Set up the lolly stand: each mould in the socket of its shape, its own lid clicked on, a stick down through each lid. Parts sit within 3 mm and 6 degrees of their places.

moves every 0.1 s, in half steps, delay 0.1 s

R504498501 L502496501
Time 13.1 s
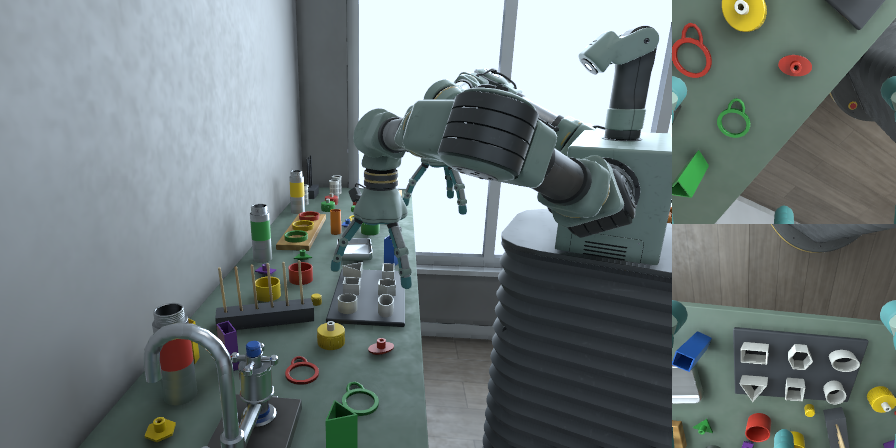C518 R561577525500600500447500415142t500418647i571541647m429541647e602514582 L518587451500600500553500585142t500582647i571459647m429459647e544519385

R502492501 L502492501
R502480501e498484499 L504480501e497482503
R502462501e498466499 L504462499e497464503
R504444499e498448499 L504442499e499446502
R504432499e499440498 L504430499e499438504
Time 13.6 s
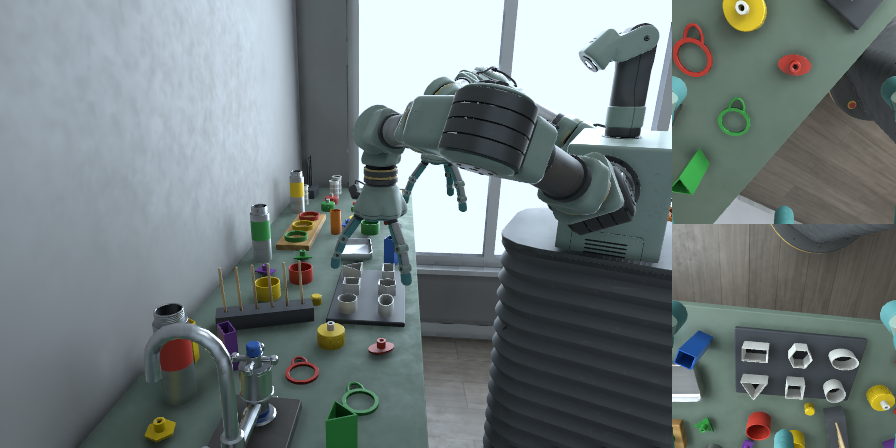C518 R561575525500600500447500415142t500418647i571541647m429541647e602511582 L518585451500600500553500585142t500582647i571459647m429459647e544517385

R504430499e499440498 L504430501e499438504
R502436501e499444498 L502436501e497440505
R502442501e498446499 L502442501e497444505
R502448501e498450499 L502448501e497446503
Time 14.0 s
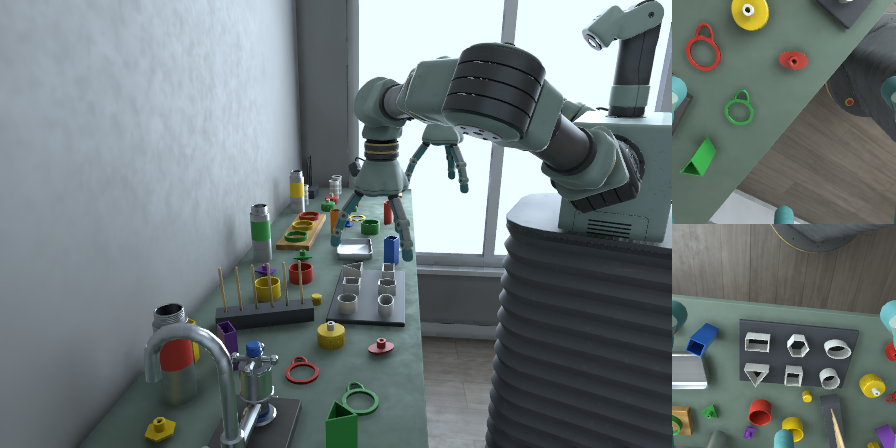C518 R561563525500600500447500415142t500418647i571541647m429541647e602501582 L518573451500600500553500585142t500582647i571459647m429459647e544507385

R504458501e494456502 L502458501e495452504
Re494472502 L504474501
R504490501
L504496499
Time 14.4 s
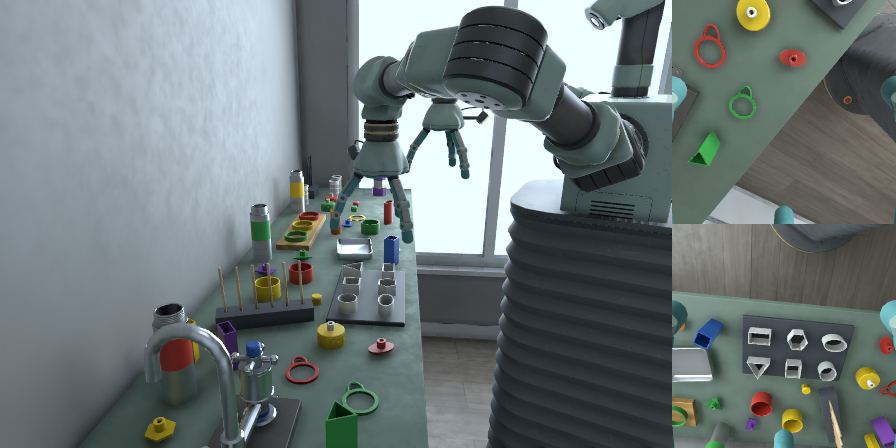C518 R561556525500600500447500415142t500418647i571541647m429541647e602493582 L518566451500600500553500585142t500582647i571459647m429459647e544498386

hold
hold
hold
hold
hold
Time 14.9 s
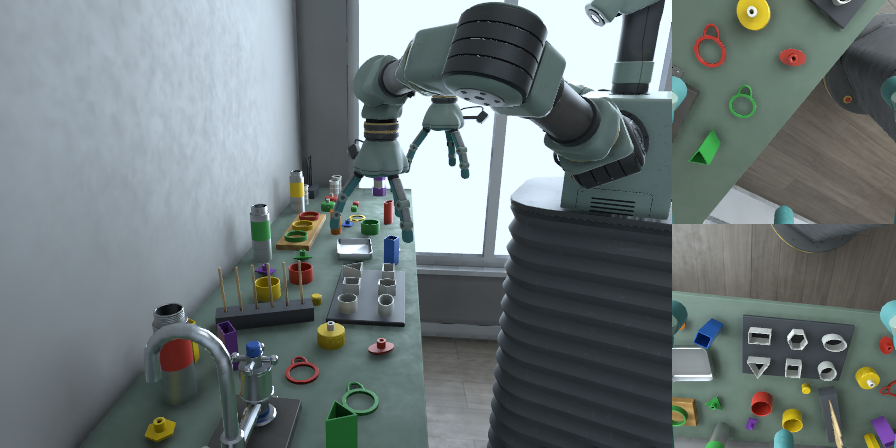C518 R561556525500600500447500415142t500418647i571541647m429541647e602492582 L518566450500600500553500585142t500582647i571459647m429459647e544498385

L501496498501498502500
L498494492501494502500
L495494483499488502500
L493492475499484502500
L490492465499478504500e515504481
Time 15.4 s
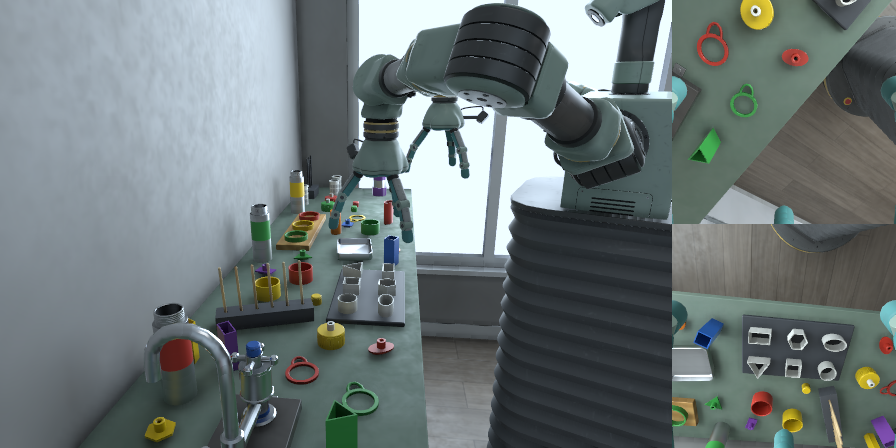C518 R561556525500600500447500415142t500418647i571541647m429541647e602492582 L517566449499600500550500586142t500582647i571459647m429459647e544498384

L486494458501474504500e520506476
L485494452501468504500e523508471
L485496446501464504500e524514468
L486498442501460504500e526520466
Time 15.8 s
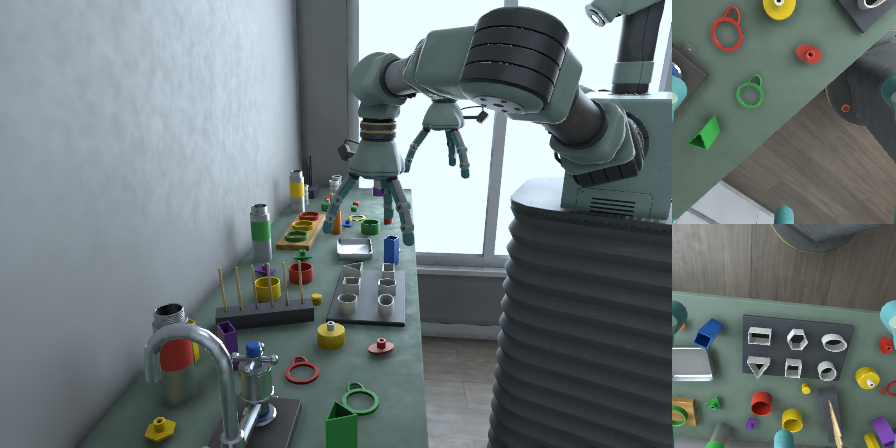C518 R561556525500600500447500415142t500418647i571541647m429541647e602492582 L515565443497600500537501593142t500582647i571459647m429459647e548500380

L485502438501458504500e527524463
L487506437503454503500e527530463
L489510437503452503500e525536464
L492516440504452501500e523542464
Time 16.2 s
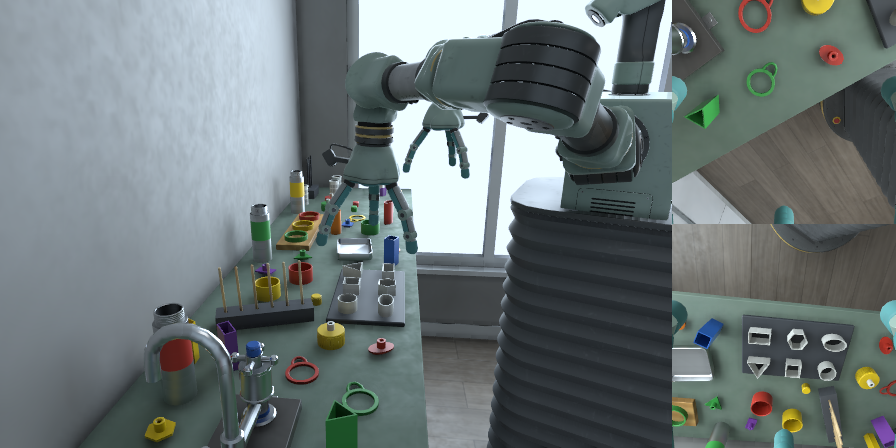C518 R561556525500600500447500415142t500418647i571541647m429541647e602492582 L511566432495600501514500599142t500582647i571459647m429459647e553504373

L493524444506452498500e520548467
L495528452505452496500e515552473
L494534458505452496500e511554478
L495536468505454496500e505562482
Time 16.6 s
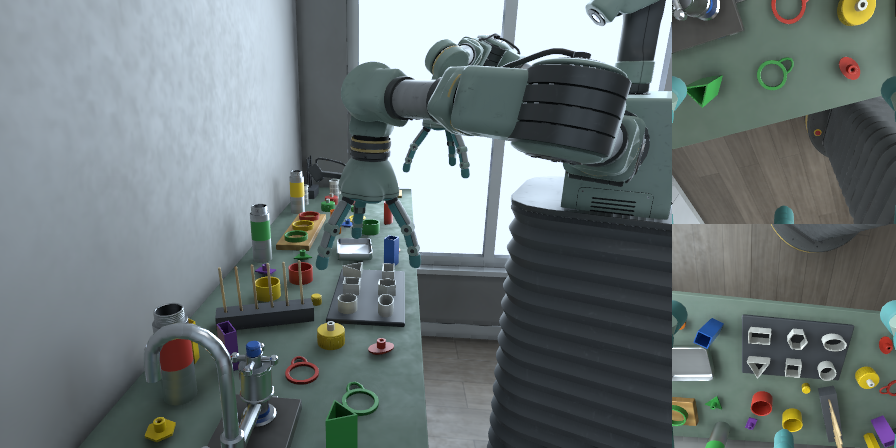C518 R561556525500600500447500415142t500418647i571541647m429541647e602492582 L509570423495600503485496599142t500582647i571459647m429459647e557513366

L495540476505456495500e499562488
L494542487504458493500e492562494
L495542495504460493500e485564500
L493540506504464493500e479564506
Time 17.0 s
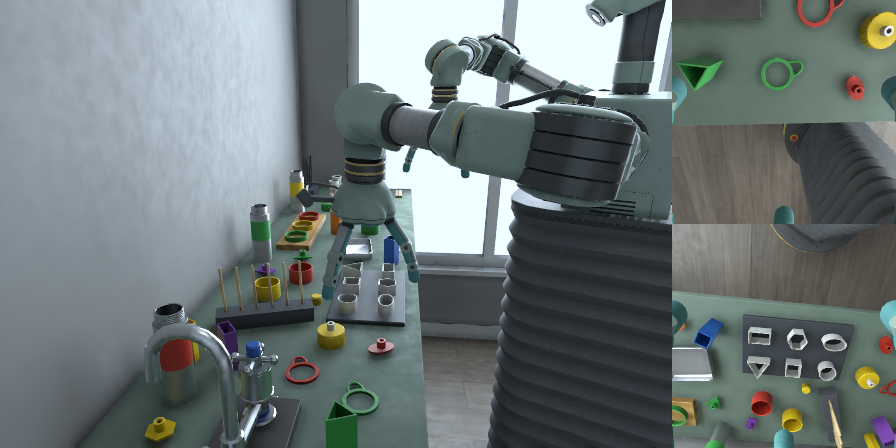C518 R561556525500600500447500415142t500418647i571541647m429541647e602492582 L508577418498600506459494591142t500582647i571459647m429459647e558522364

L492536515502466493500
L489534522500470494500
Re497500497 L489530526498472494500e465550524
L488524530497474497500e464542527
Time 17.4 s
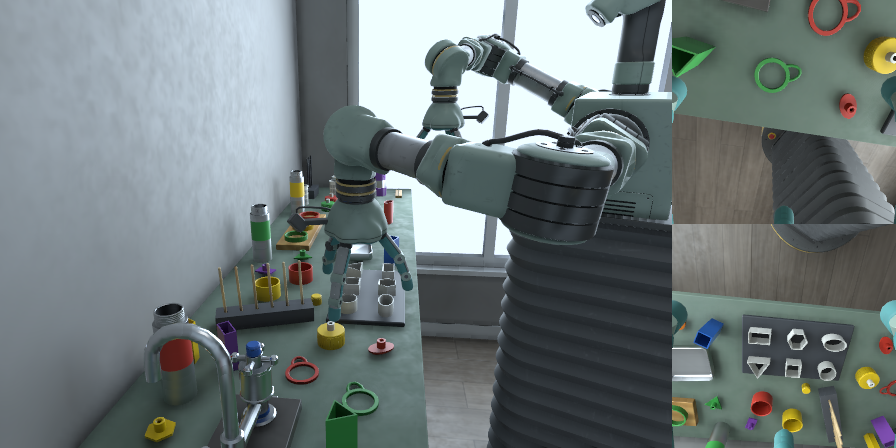C518 R561556525500600500447500415142t500418647i571541647m429541647e602492582 L506584420501600507441494581142t500582647i571459647m429459647e554532365

L484518533497476497500e462534529
L486514537496478499500e461526532
L484508533496482499500e462518534
L486504531494484502500e465514533
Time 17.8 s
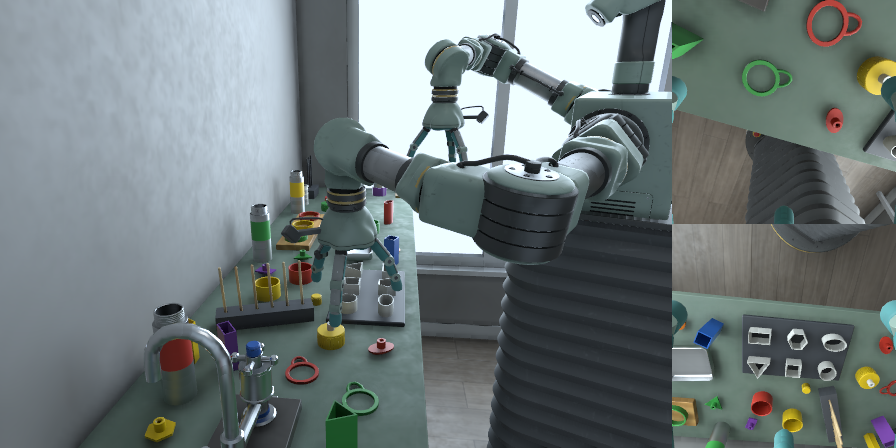C518 R561556525500600500447500415142t500418647i571541647m429541647e602492582 L503588425502600506430497571142t500582647i571459647m429459647e549538370

L485500529494486502500e465508533
L489498526494488502500e471506529
L489494522494490502500e474502526
L493494519496490501500e477500523
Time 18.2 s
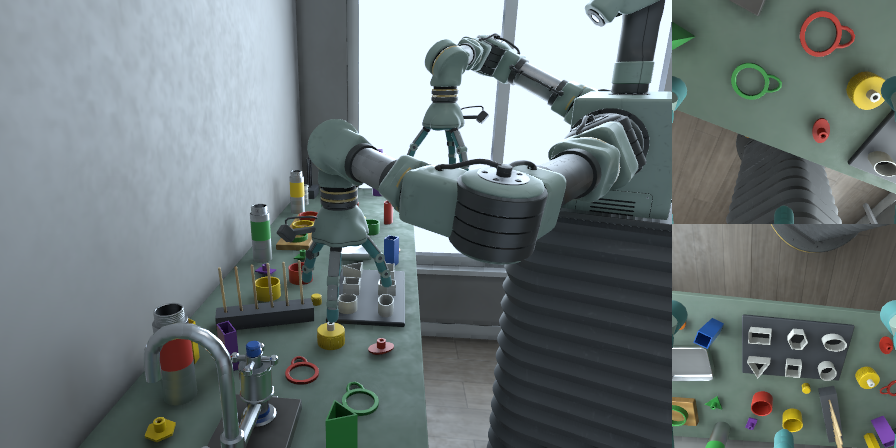C518 R561556525500600500447500415142t500418647i571541647m429541647e602492582 L500589430501600503424499565142t500582647i571459647m429459647e544539375

L494494514497492503500
L495494512497494503500
hold
L501496504
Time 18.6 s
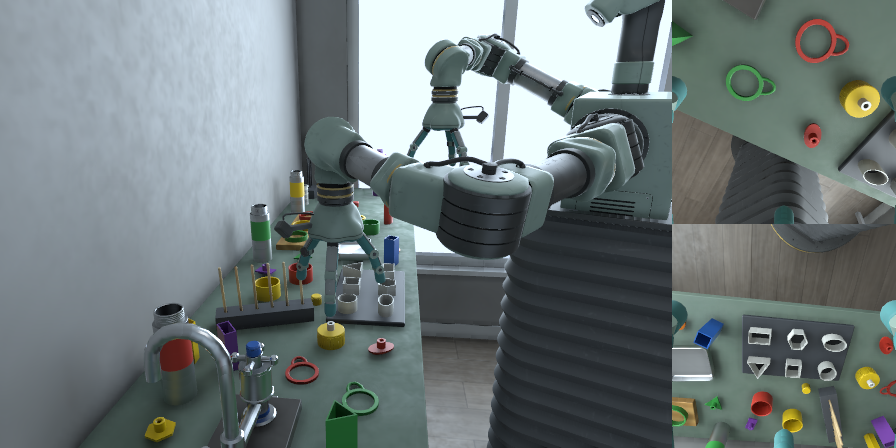C518 R561556525500600500447500415142t500418647i571541647m429541647e602492582 L498589433500600501421500561142t500582647i571459647m429459647e541539377

hold
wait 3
L505494503
L507494502
hold
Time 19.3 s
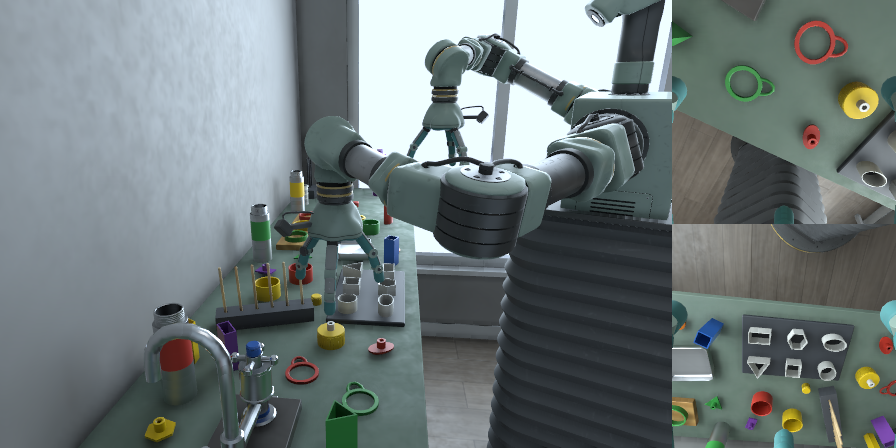C518 R561556525500600500447500415142t500418647i571541647m429541647e602492582 L498588433500600500420500561142t500582647i571459647m429459647e540539378

hold
hold
L503502481500496500500t500498500i498501500m502501500
L503510460500490500500t500490500i491505500m509505500
L503520431500484500500t500488500i490506500m510506500
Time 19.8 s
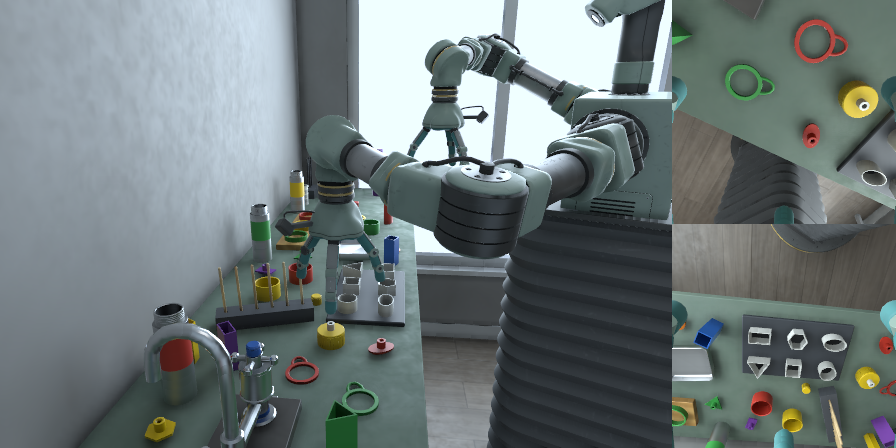C518 R561556525500600500447500415142t500418647i571541647m429541647e602492582 L498588433500600500420500560142t500582647i571459647m429459647e541539377

L504526410500478500500t500489500i490506500m510506500
L505530393500476500500t500492500i491505500m509505500
L506534386500474500500t500494500i490506500m510506500
L505536384500472500500t500495500i490506500m510506500
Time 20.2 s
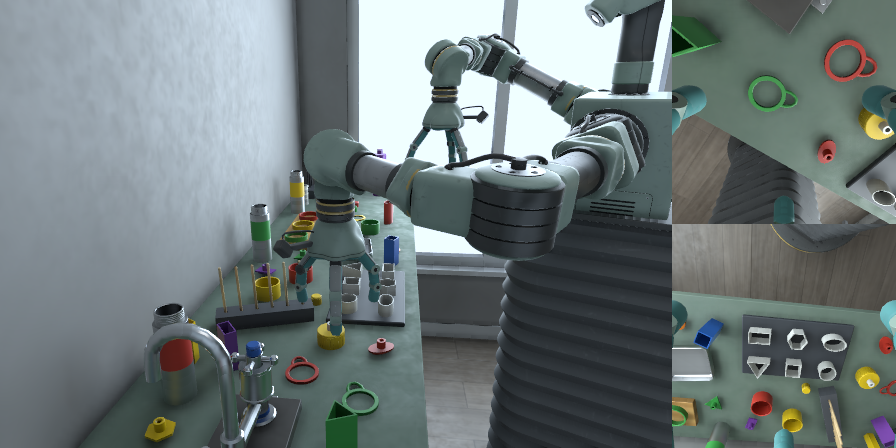C518 R561556525500600500447500415142t500418647i571541647m429541647e602492582 L498593419500600500414500551119t500568647i558466647m442466647e549537370

L504538387500472500500t500495500i490506500m510506500
L503538391500474500500t500493500i490506500m510506500
L503538399501476502500t500492500i490506500m510506500
L505536420499480502500t500492500i490506500m510506500
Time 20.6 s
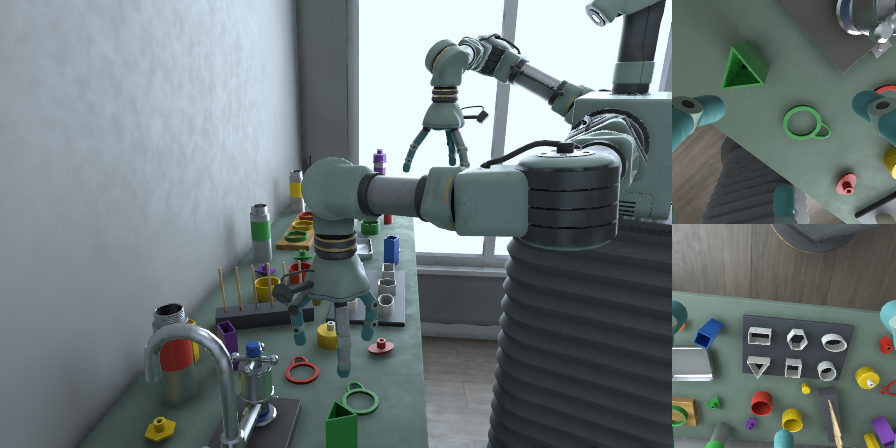C518 R561556525500600500447500415142t500418647i571541647m429541647e602492582 L498600400501600500407500537096t500561647i546473647m454473647e558532363

L505530443499484502500t500492500i490506500m510506500
L504520470t500491500i489506500m511506500
Lt500491500i489506500m511506500
Lt500489500i495503500m505503500
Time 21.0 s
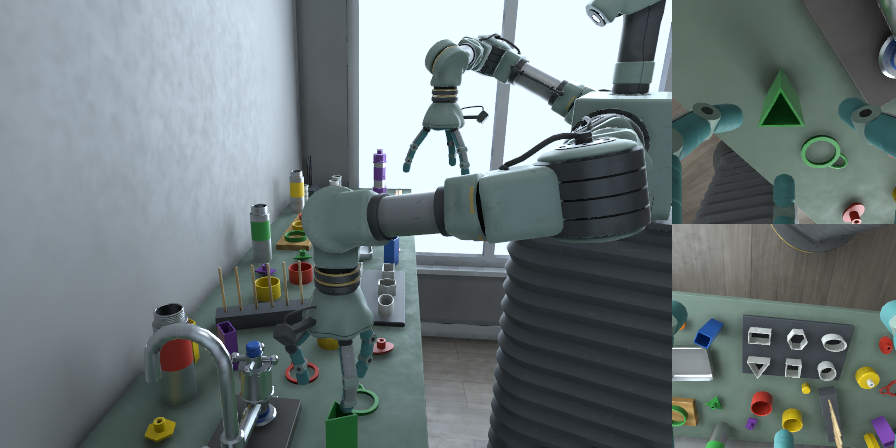C518 R561556525500600500447500415142t500418647i571541647m429541647e602492582 L498606388500600500404500527071t500551647i535480647m465480647e562529361

Lt500488500i495503500m505503500
Lt500488500
Lt500497499i495503499m505503499
Lt500488496i483510493m517510493
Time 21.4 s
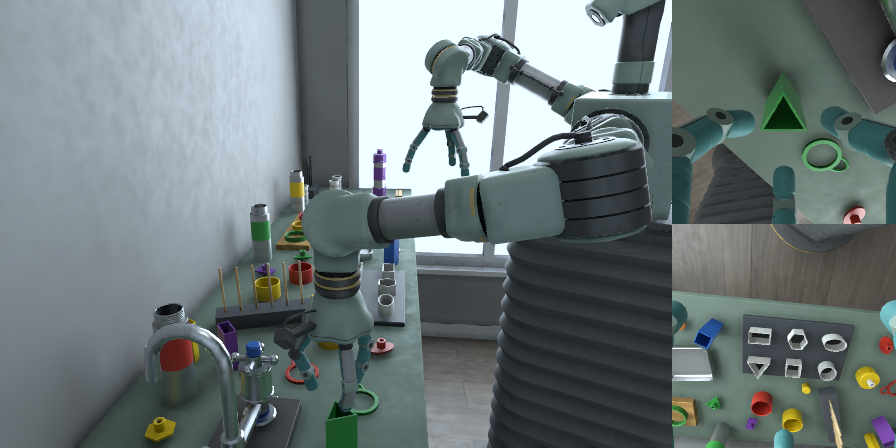C518 R561556525500600500447500415142t500418647i571541647m429541647e602492582 L498606388500600500404500527051t500537647i528484647m472484647e562529361

Lt500494500i498501500m502501500
Lt500497501
Lt500499502
hold
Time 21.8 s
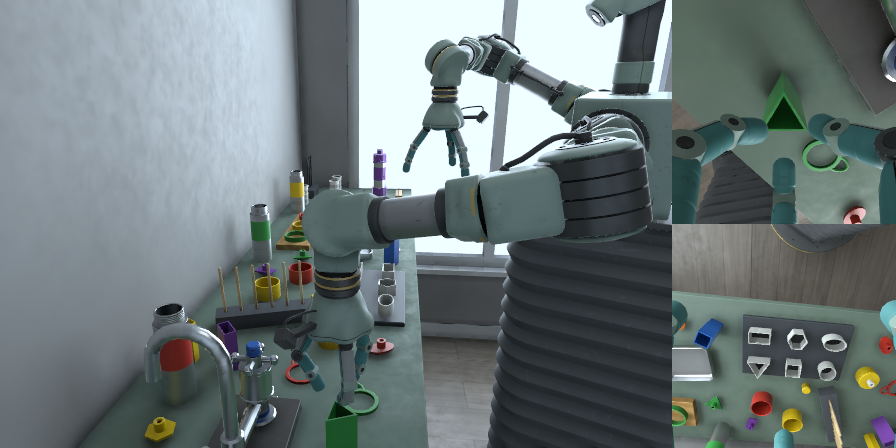C518 R561556525500600500447500415142t500418647i571541647m429541647e602492582 L498606388500600500404500527036t500529646i521488646m479488646e562529361

L502506499
L504526499
L504546499499498498500
L504558499
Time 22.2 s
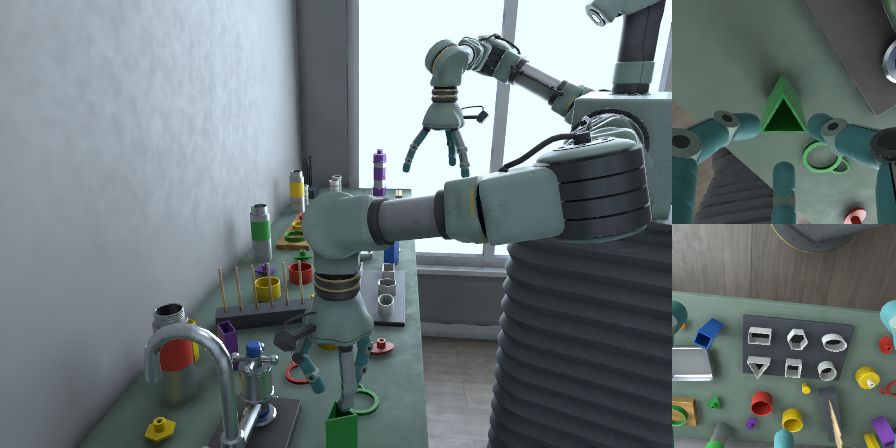C518 R561556525500600500447500415142t500418647i571541647m429541647e602492582 L498608388500600500404500527040t500528647i524486647m476486647e561530361

L502554499t500494500i495503500m505503500
L504546499
L502530501501500502500t500494500
Lt500494500i495503500m505503500
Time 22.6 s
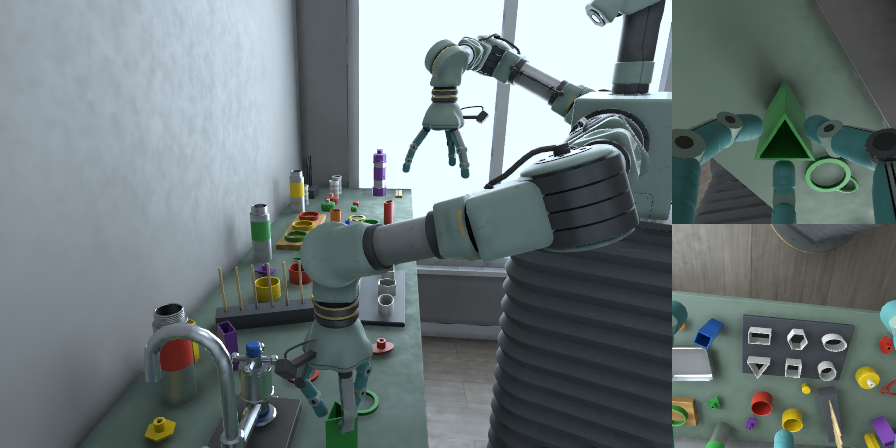C518 R561556525500600500447500415142t500418647i571541647m429541647e602492582 L498617388501600500403501526033t500524647i521488647m479488647e559532362

Lt500494500i495503500m505503500
Lt500494500i495503500m505503500
Lt500498499i498501499m502501499
Lt500495497i494504496m506504496
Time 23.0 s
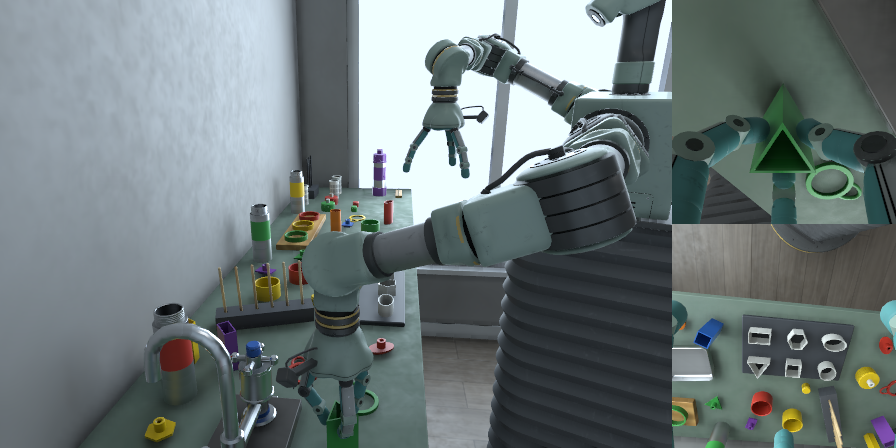C518 R561556525500600500447500415142t500418647i571541647m429541647e602492582 L498619388500600500403500526024t500518648i518490648m482490648e559533362

Lt500492496i490506494m510506494
Li489506495m511507495
R505498503 L504494501m510506495
R512506520500504500500 L505474509500502500500i490505496
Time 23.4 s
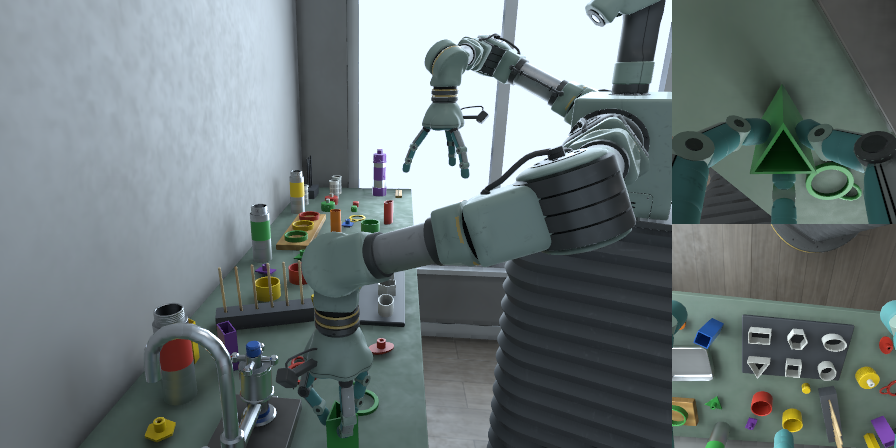C518 R561556525500600500447500415142t500418647i571541647m429541647e602492582 L498620388500600500403500526022t500518647i517490646m483490646e559533362

R521516540500508500500 L506454521500504500500
R533528567500514500500 L509442554500510500500
R543538588501520502500 L515444589500512500500
R549546602501524502500 L516454618500516500500
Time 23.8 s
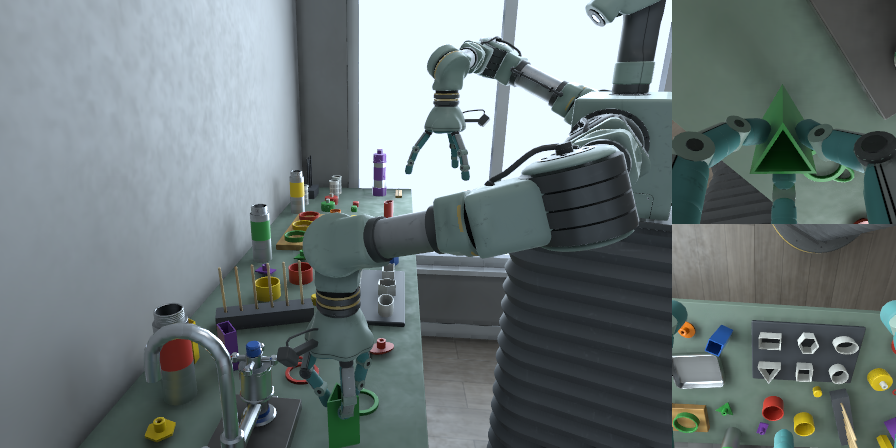C518 R564559532500600500443500418142t500418647i571541647m429541647e605494587 L499613393500600500404500529022t500518647i517490647m483490646e559532362

R551548608500524500500 L516464633500516500500
R554548610500524500500 L517474636500518500500
R553548608500524500500 L517480636500518500500
R553550608500524500500 L519480636500518500500e435540556
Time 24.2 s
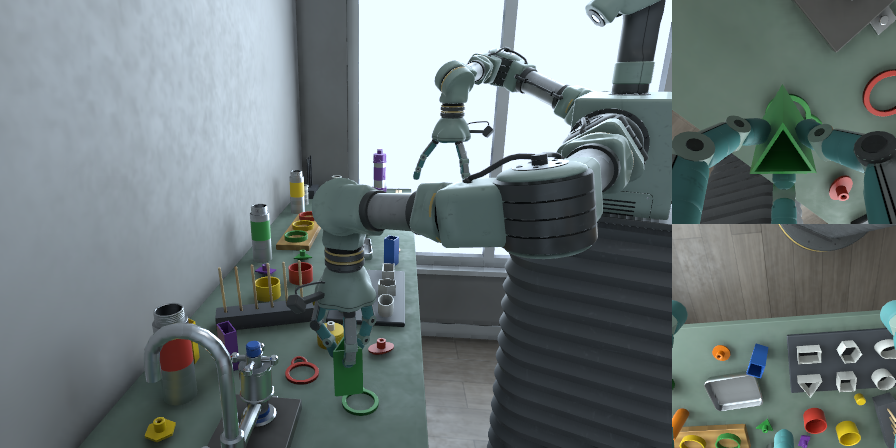C518 R572568550500600500432500427142t500418647i571541647m429541647e617500601 L502608415500600500408500538022t500518647i517490647m483490646e553536366

R553550608500524500500 L520480638500516500500e428534568
R554550610500524500500 L520480638500516500500e426532577
R554548610502524499500 L518480638500516500500
R553546608500524500500 L518480638500518500500
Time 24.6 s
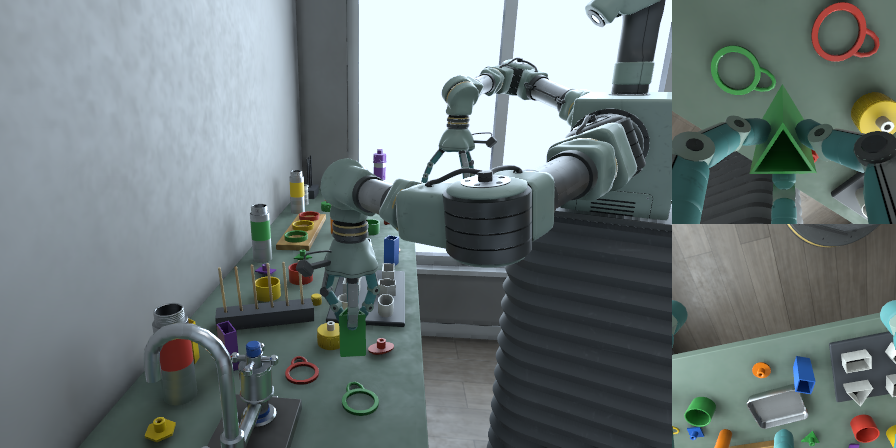C518 R581577569500600500422499437142t500418647i571541647m429541647e633507612 L504605438500600500412500547022t500518647i517490647m483490646e542542376

R549544601500524500500 L518480638502518499500
R542538582500520500500 L520482638502518499500
R532528562502514499500 L520482638500516500500
R520514536 L519480636501516502500
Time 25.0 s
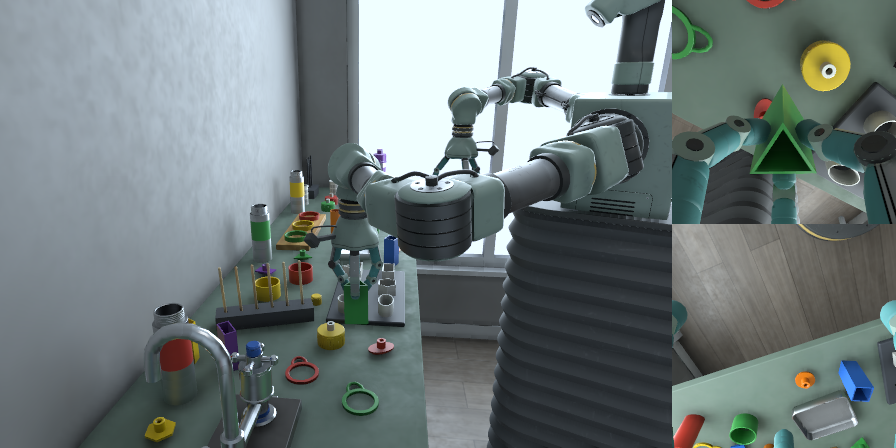C518 R588584585500600499415499448142t500418647i571541647m429541647e648514619 L507602462501600500417500556022t500518647i517490647m483490646e531546392

L517480636501516502500
L517480636501518502500
R502498499 L517480636500518500500
L519482636500518500500
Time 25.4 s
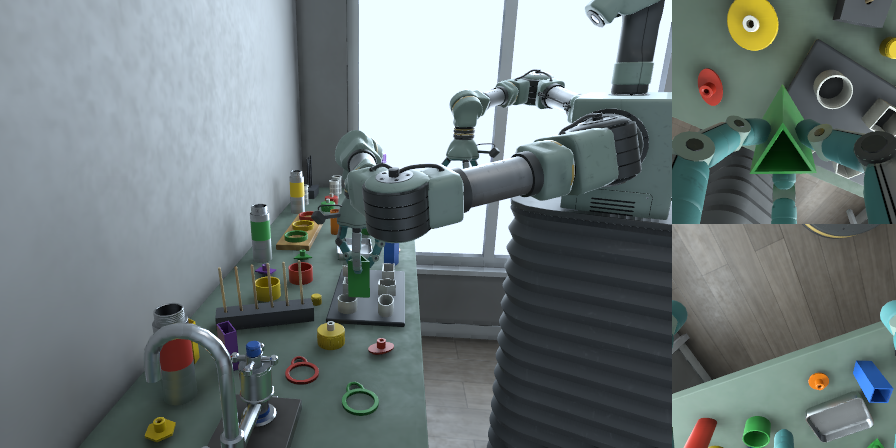C518 R590586588500600500413500450142t500418647i571541647m429541647e652515620 L510599485500600500423500564022t500518647i517490647m483490646e521548413

L519482636502516499500
L519482636502516501500
L519480636502516501500
L519480634501518502500
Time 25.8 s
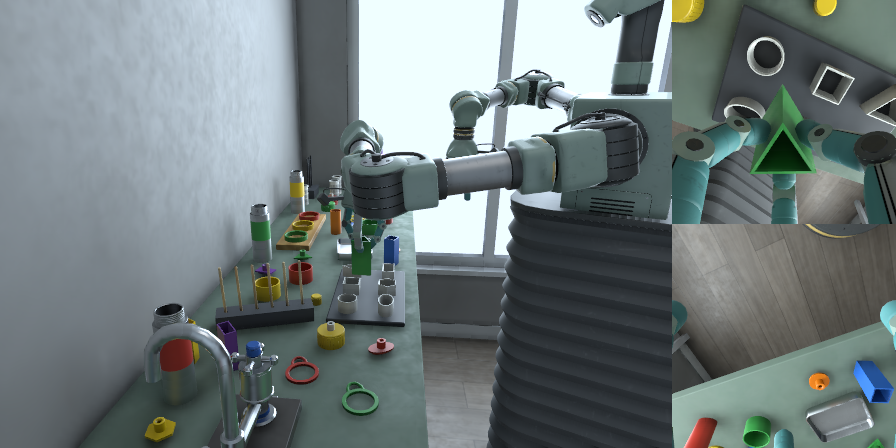C518 R590586588500600500413500450142t500418647i571541647m429541647e652515620 L513597508500600500430500571022t500518647i517490647m483490646e517546435

L517482626500516500500
L515484604500514500500
L511488578502510499500
L508492543502506501500
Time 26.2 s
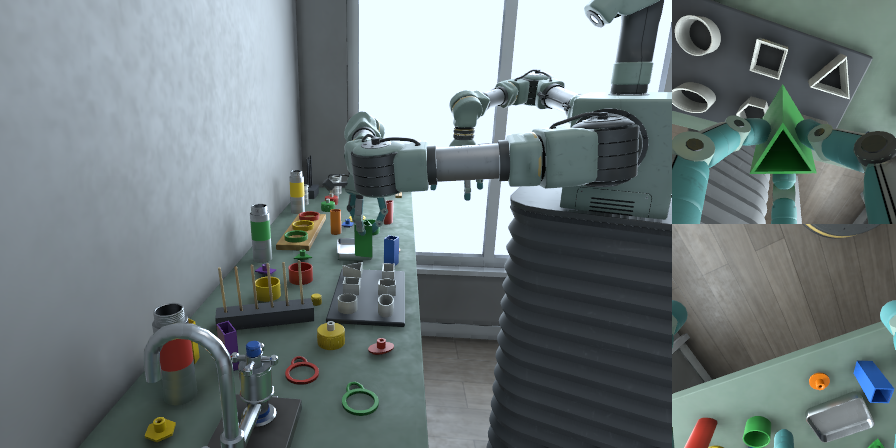C518 R590586589500600500413500450142t500418647i571541647m429541647e652515620 L515594529500600499437501577022t500518647i517490647m483490646e519543457

Lt500492496i491506495m509506496
hold
hold
L501496498500500500500
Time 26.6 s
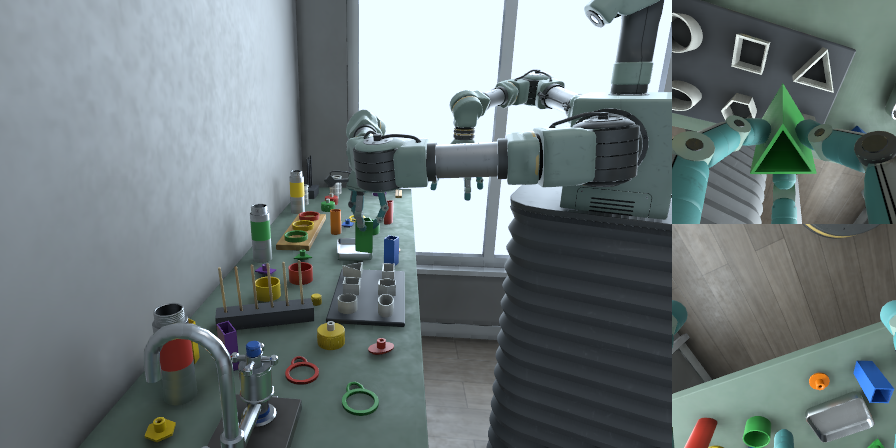C518 R590586588500600500413500450142t500418647i571541647m429541647e652515620 L516594533500600500438500579022t500518646i517490646m483490647e520542463

hold
hold
hold
hold
R502494493 L498498494
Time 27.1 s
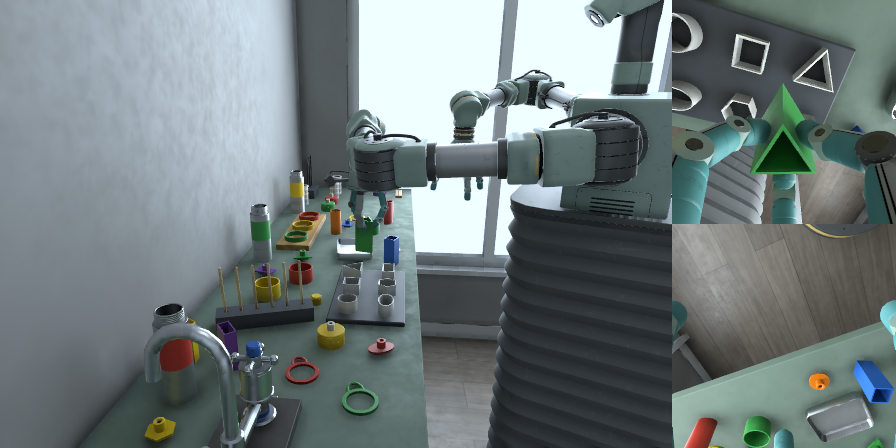C518 R590586588500600500413500450142t500418647i571541647m429541647e652515620 L516594533500600500438500579022t500518646i517490646m483490647e520542463

hold
hold
hold
hold
B501504495
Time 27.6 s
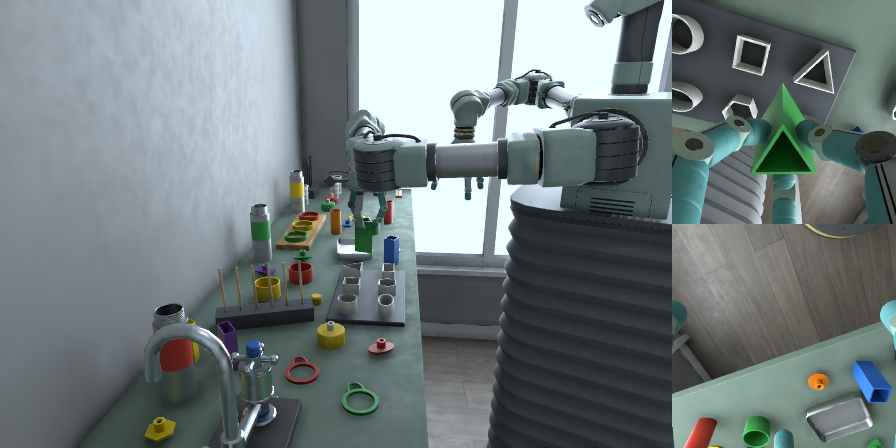C518 R590586588500600500413500450142t500418647i571541647m429541647e652515620 L516594533500600500438500579022t500518646i517490646m483490647e520542463

B503515482
B506530464
B509543448
B511551440
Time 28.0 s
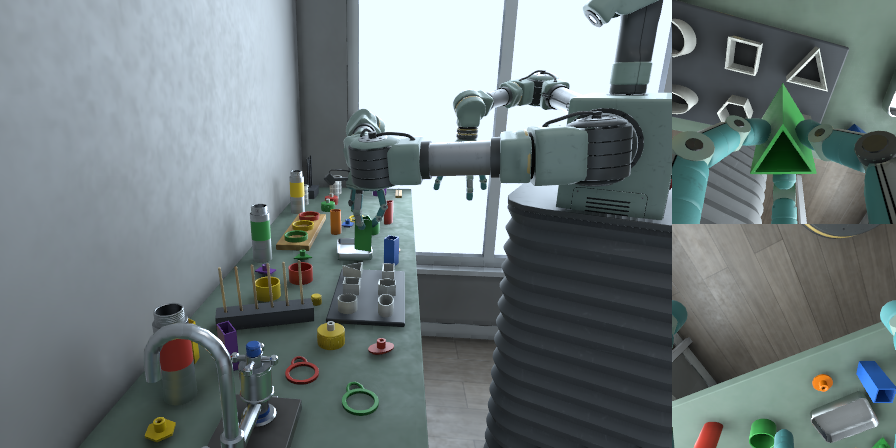C518 R593586587500600500411499455142t500418647i571541647m429541647e654515615 L515594536499600500442500582022t500518646i517490646m483490647e515542464

B512553439
B511548444
B508536456
B504520474
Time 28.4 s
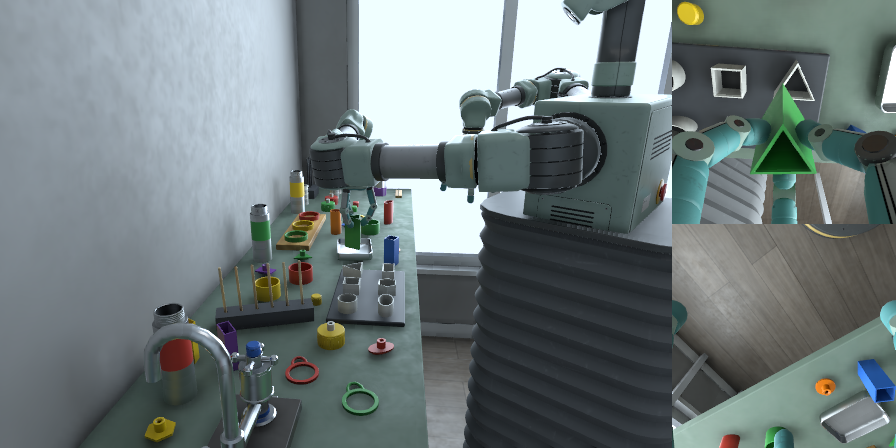C518 R594585577500600501404501471142t500418647i571541647m429541647e662515596 L509594541500600501457500590022t500518646i517490646m483490647e498542472

hold
hold
hold
hold
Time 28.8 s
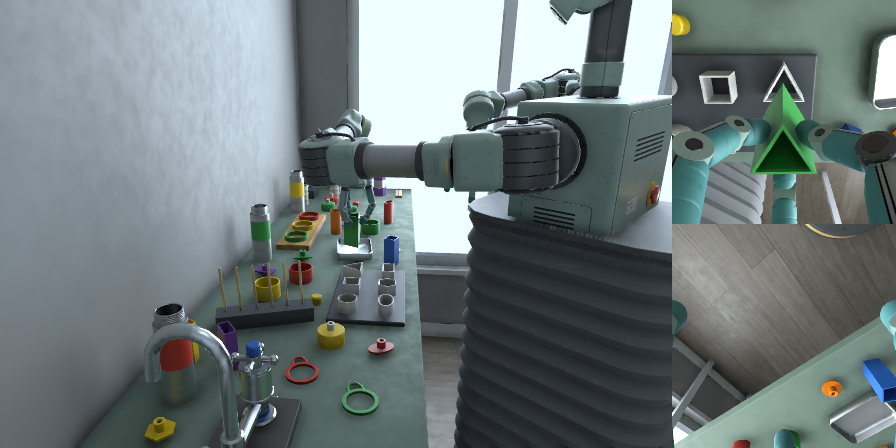C518 R596586577500600500403500475142t500418647i571541647m429541647e665515591 L510594545500600500462500592022t500518646i517490646m483490647e495542476

hold
hold
hold
hold
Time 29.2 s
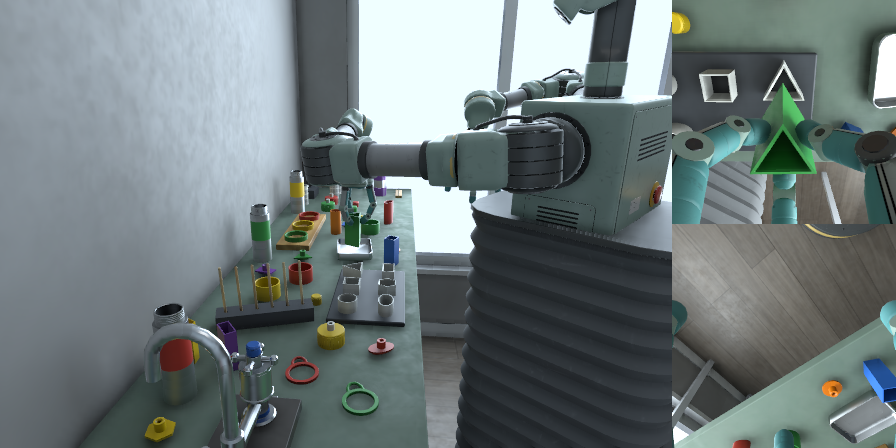C518 R596585577500600500403500475142t500418647i571541647m429541647e664515591 L509594544500600500462500592022t500518646i517490646m483490647e495542475

hold
L504510499
L501526498
L501546498
